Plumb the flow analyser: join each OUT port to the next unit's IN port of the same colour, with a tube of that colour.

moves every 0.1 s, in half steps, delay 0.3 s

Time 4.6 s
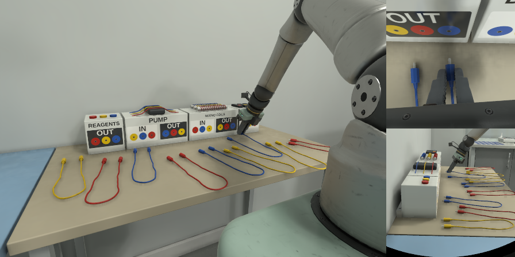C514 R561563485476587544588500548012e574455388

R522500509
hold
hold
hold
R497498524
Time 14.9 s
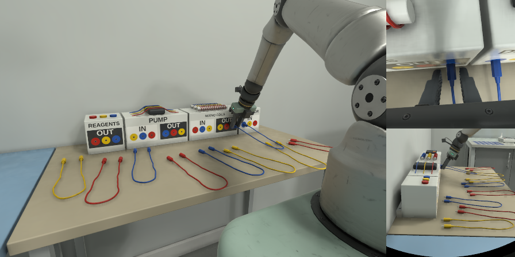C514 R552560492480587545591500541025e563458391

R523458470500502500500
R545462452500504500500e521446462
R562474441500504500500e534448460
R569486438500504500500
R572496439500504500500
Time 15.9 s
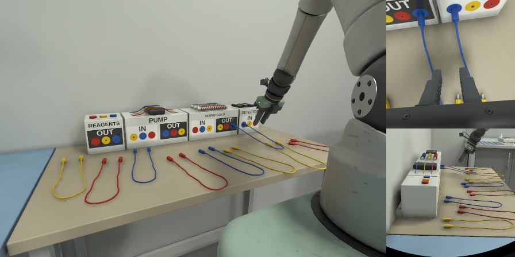C514 R579551469482587546593500536025e581439375

R563516448500504500500
R545516461
R527512477500502500500
R511506490
hold
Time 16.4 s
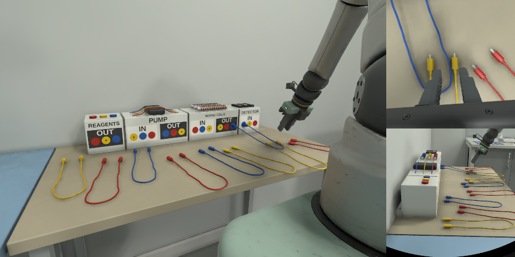C514 R596554454484587547594500533025e596437366

hold
hold
R494502528504500503495
R490504555509502504500
R487514567511502503500
R487524567511502503500
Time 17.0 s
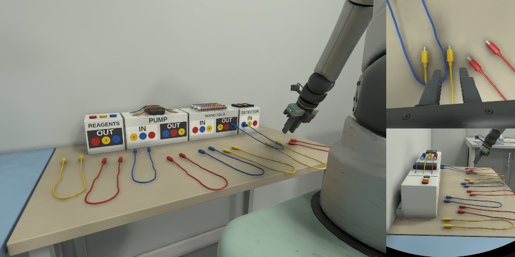C514 R598555453484586548595500532023e598438366

R488542556512502505500
R494556537513502503500
R498552519508502503500
R497540504
R493520495502500499500
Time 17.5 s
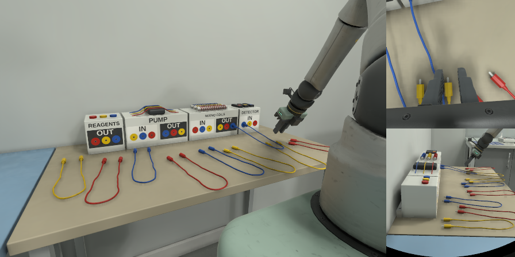C514 R594561469481581555595501531020e603449373

R486506489
R494502476
R506500463
R512500462
R510502468
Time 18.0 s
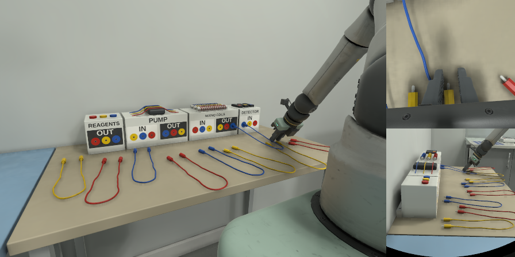C514 R592570470481579559595500530020e611457374

R506502481
hold
hold
R500500500
R500500500500500500480
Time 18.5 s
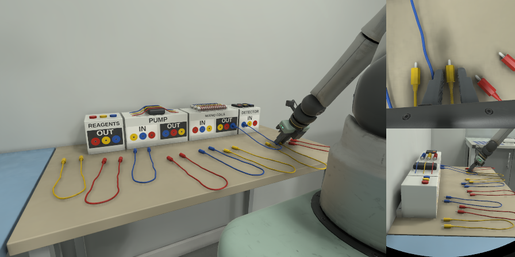C514 R595570462481579559595500530020e618456368

hold
hold
hold
R500496500
R499476503
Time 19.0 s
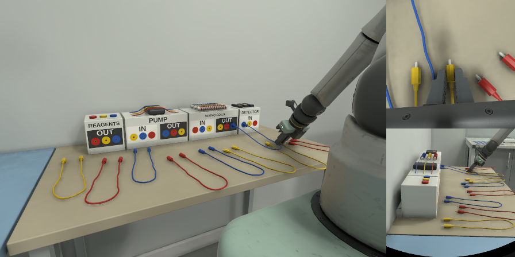C514 R594570462481579559595500530012e618456368

R496452506500498500500
R489434519500496500500
R481428534500494500500e427448510
R474440554500494500500e418466528
R464458570500494500500e426492540
R459482577500494500500
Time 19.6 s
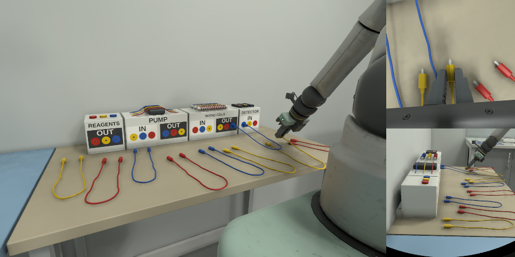C514 R593559465480579558595500532012e607446368

R458500580500494500500
R461516578500494500500
R464528570500494500500
R474534549
R487534527502498499500
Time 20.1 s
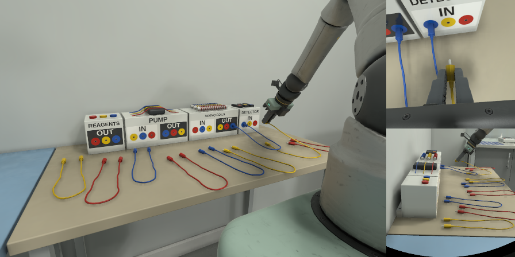C514 R582552485476579556592501538012e590451382

R497520511
R499506503500500500500
hold
hold
hold
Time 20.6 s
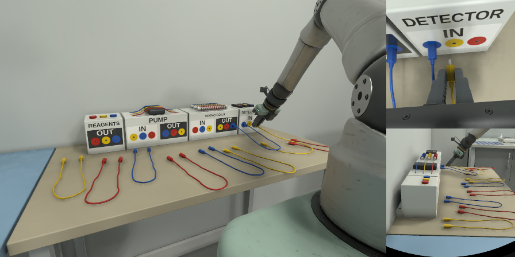C514 R577559494475579556591500541012e587460388

hold
hold
hold
hold
hold
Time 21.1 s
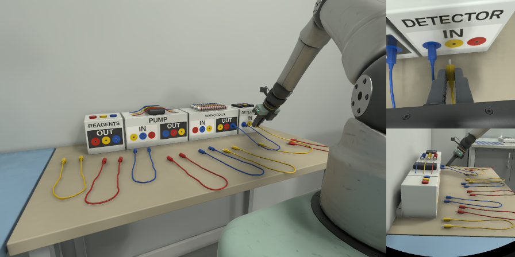C514 R577559494475579556591500541012e587460388

hold
hold
hold
hold
hold
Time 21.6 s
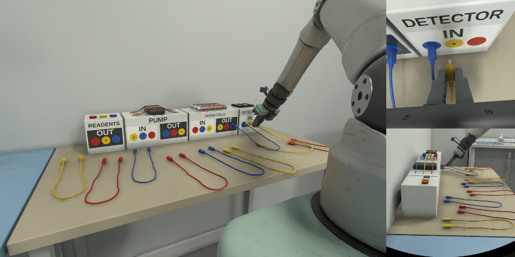C514 R577559494475579556591500541012e587460388

R503500514
R506502529499502498500
R499502530
R492498524
R491500518503500501500
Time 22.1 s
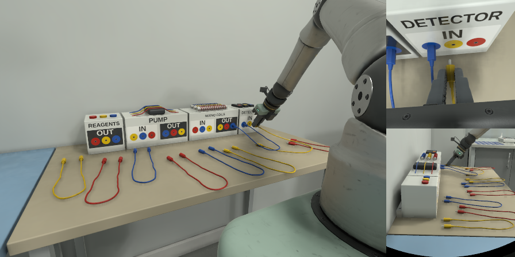C514 R578559496475579556591500541012e586462390

R490500516
R492496515503500501500
R489496519
R487496522505500502500
R484494526
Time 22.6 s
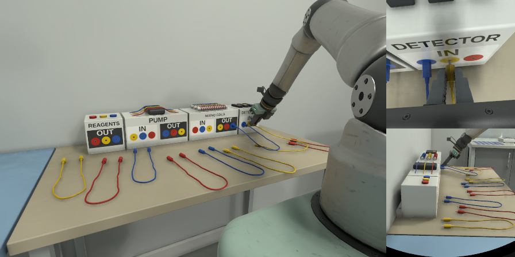C514 R576559502475579556592500540012e583466392

R482494527
R482492527508500503500
hold
R483494524508502503500
R489494517505502502500
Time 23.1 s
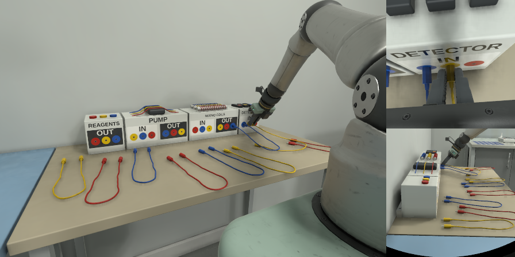C514 R576559503476580555591500540012e582467393

R495498507503500501500
R499498503503500501500
R501500497500500500500
hold
hold
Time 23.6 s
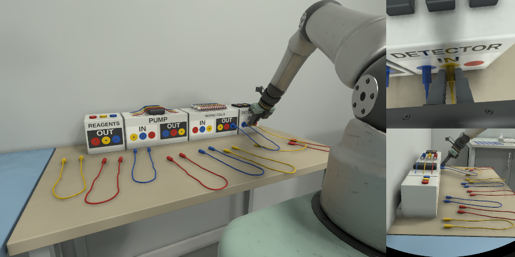C514 R576559503476579556592500540012e582467393

R501500497500500500514
hold
hold
R500500500
R501498497
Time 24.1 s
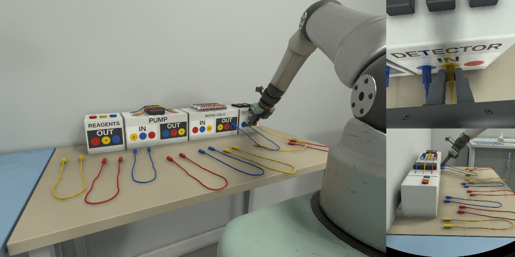C514 R576559503476579556592500540026e582466393

R505482488
R511466472
R514462448497502499500
R516466427495504498500
R516478413495506498500
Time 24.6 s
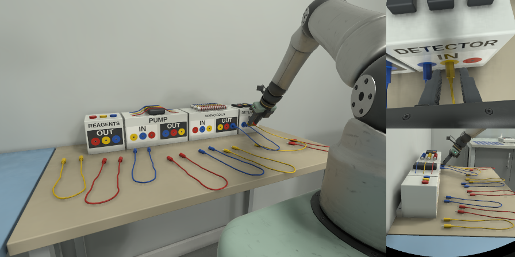C514 R577555500476579556592500540026e583462390

R515490407493506499500
R514498405493506499500
R513502406495504498500
R513504406494504496500
R513504406492506497500
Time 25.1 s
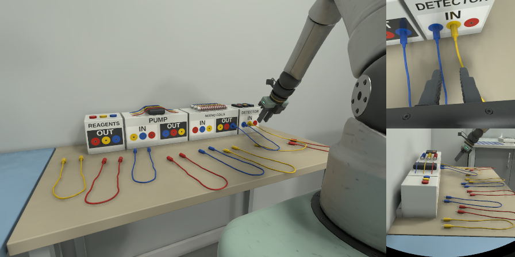C514 R582550476480582553594500535026e587443376

R512504404493506499500
R514506410493504499500
R511506429495504498500
R505506453
R503504476498502501500
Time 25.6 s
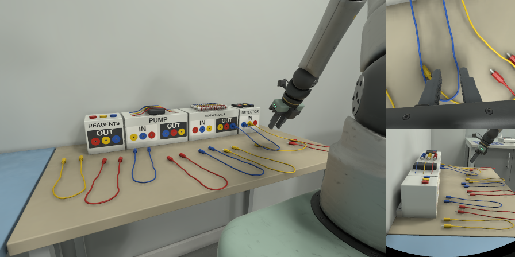C514 R585551450484586549595500530026e593432362

hold
hold
hold
R485504505500488500494e489504510
R466506513500478500500e489508519
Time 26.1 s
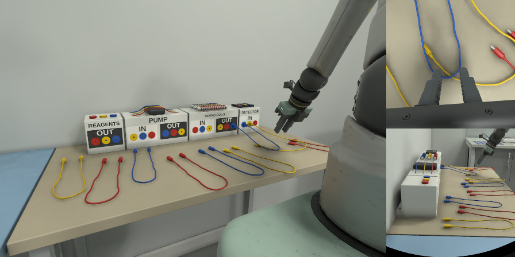C514 R586552443485586548596500529026e595431358

R455508518498472501500e497512520
R455508518500470500500
R453512517500470500500
R453514517500470500500
R455518516500468500500
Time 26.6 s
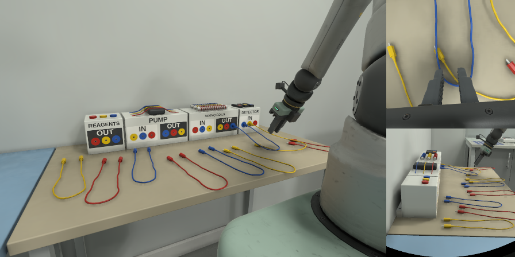C514 R578554447476587544588500547020e593434363

R458522515500468500500
R463530515500470500500
R471536513500472500500
R481540507500480500500
R495536503
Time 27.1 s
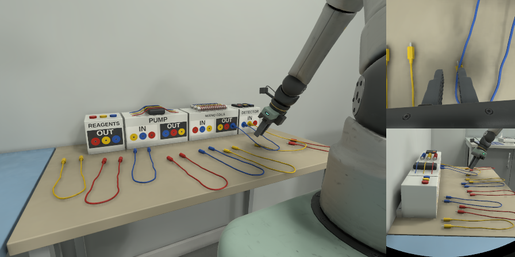C514 R565560451464587535570500572020e594441371

R520522503500498500500
R539506507
R537502506
R523504502
R512514501
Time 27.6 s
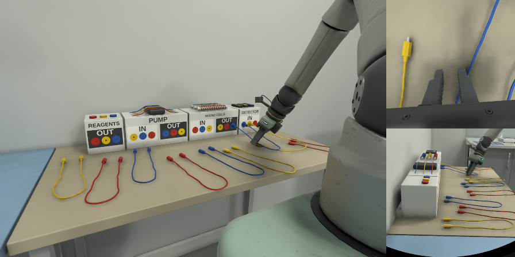C514 R567566453461587531563500578020e598448376

R503522501
R499522498
hold
R495518491
hold
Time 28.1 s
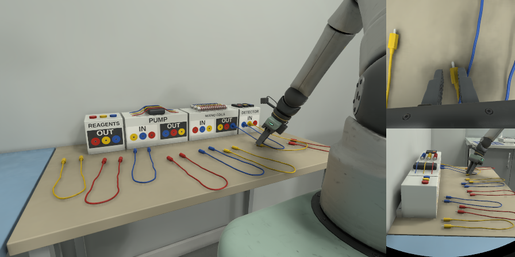C514 R571568455462586533563499578021e600450376

hold
hold
R502498499500494500500
R502498499500488500500
R503498496500480500500
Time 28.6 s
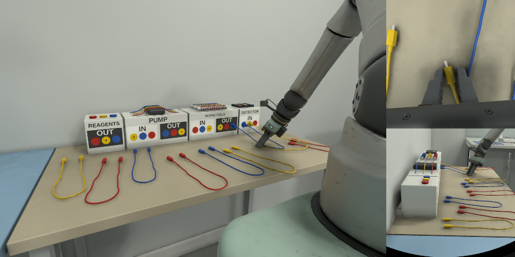C514 R570570453461587531563500578020e600451377

R503496496500476500500
R503496496500480500500
R501500497500486500500
R501500497
hold
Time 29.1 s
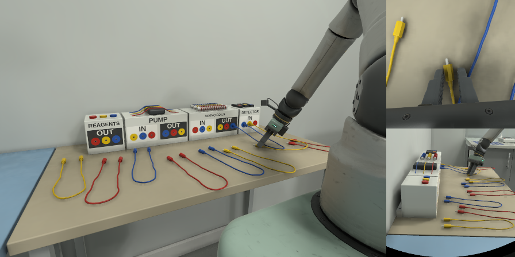C514 R571569453457587524549500587020e602452377

hold
hold
R497488499500498500503
R497476499500494500503
R497482499500496500503
hold
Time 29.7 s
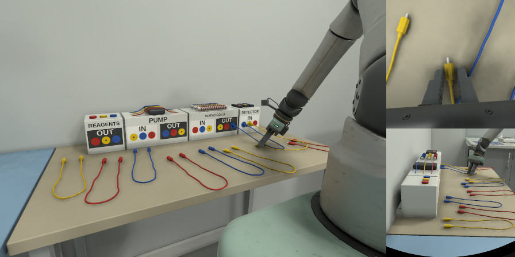C514 R571569452456587523546500589020e602452377

hold
hold
hold
hold
R499508498503498501500
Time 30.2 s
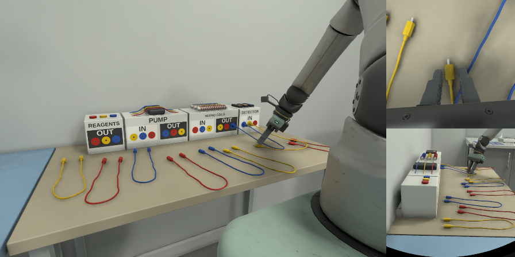C514 R570566452455587522544500590023e601451376

R496516497503496501500
R497518499
R498514501
R500508500
hold
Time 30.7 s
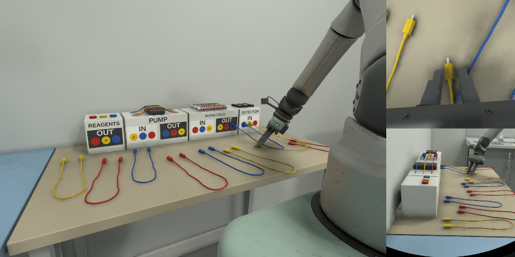C514 R570569452455586522542499591023e603453377

hold
R500500500500500500477
hold
hold
hold
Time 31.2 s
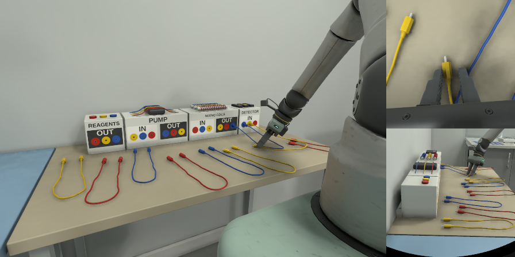C514 R570570452454586522542499591013e603453377

R499488498
R499466498
R500444500500506500500
R501426502498518501500
R486430512498526501500
R458452528499532498500
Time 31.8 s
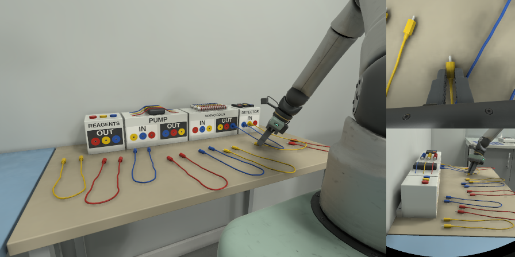C514 R570565452455586522543499590012e601448374

R439474543499536498500
R433488545500536500500
R433498545500536500500
R432502548499538498500
R432512548499538498500
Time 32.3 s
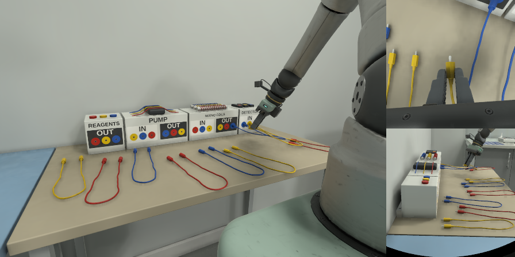C514 R560551459463587533567500574012e586439373

R437526543500536500500
R451532536500530500500
R471534522502520499500
R488526511502510499500
R497512504
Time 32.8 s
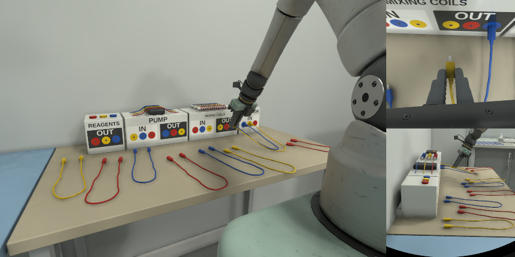C514 R542555471476587543588501547012e562443380

hold
hold
hold
R498500523498496501500
R497498547498494501500
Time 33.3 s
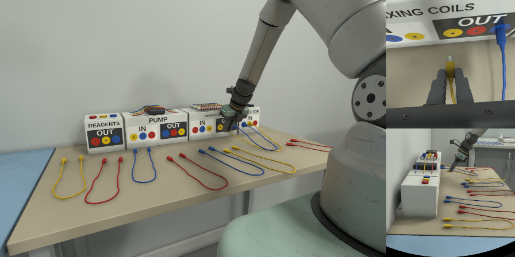C514 R539559473480587545591500541012e559445382

R494500541
R491500527
R490498521e481512507
R491500518502500499500
R490498516503500501500
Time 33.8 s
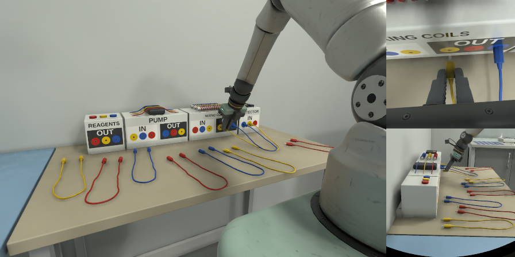C514 R538559482478587544590501543012e557451386

R489496522504500503500
R488496524505500502500
R483496529
R483496529508500503500
R483494529
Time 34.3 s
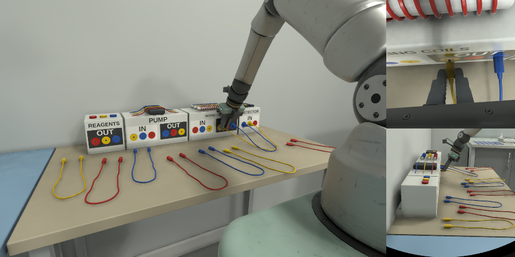C514 R537559484479588543590501543012e555453387

hold
hold
R489496519508500503500
R496498509505500502500
R499500503
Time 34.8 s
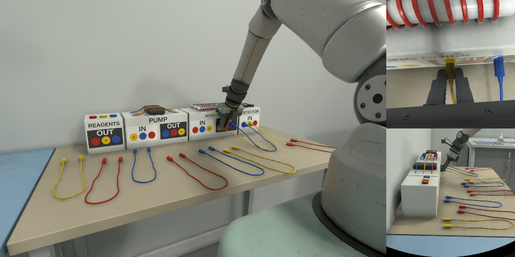C514 R536559485479588543590501543012e553454388

R499500498503498501500
R501500497
hold
hold
R501500497500500500514
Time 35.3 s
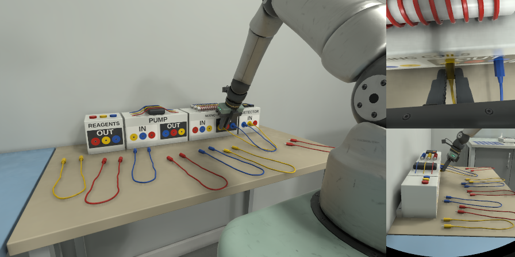C514 R536559485479587544590500543012e554453387

hold
hold
hold
R502490495
R508470485
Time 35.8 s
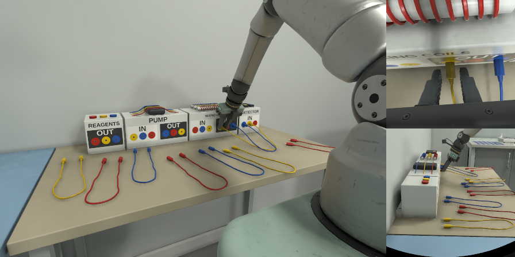C514 R537559485479587544590500543026e555453387

R527458473500494500500
R556462465500486500500
R579476462500480500500
R587488464500478500500
R591494467498478501500
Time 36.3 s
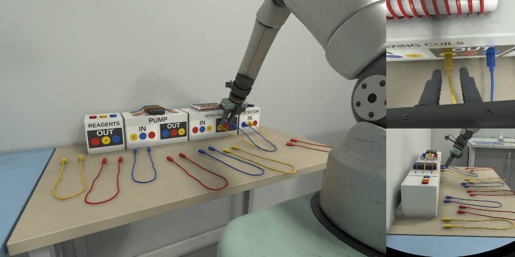C514 R543552479477587543588500548026e562445382

R593500466498478501500
R591500467500476500500
R591502467501476502500e567504482
R593502466501478502500e562508482
R594504468500478500500e562512482
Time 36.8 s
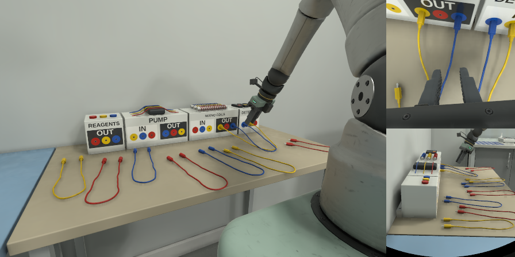C514 R569550469468587537575500566026e585443377

R592504469500478500500
R591506467500478500500
R593508466500478500500
R593512466500478500500
R578516469500482500500
